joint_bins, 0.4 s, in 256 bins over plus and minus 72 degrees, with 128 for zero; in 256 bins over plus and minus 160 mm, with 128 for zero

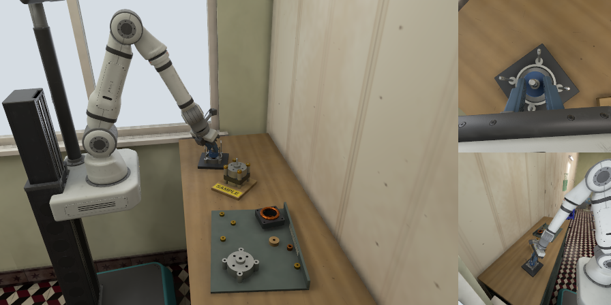R joints 0 16 139 87 19 57, 486 70 72, 39 32 -86, 63 -77 0, 26. Torso joints 538. Camera 237 -1171 735, 22 85 -48, 97 -25 -1

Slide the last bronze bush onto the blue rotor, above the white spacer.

129 114 125 84 133 176 67 128
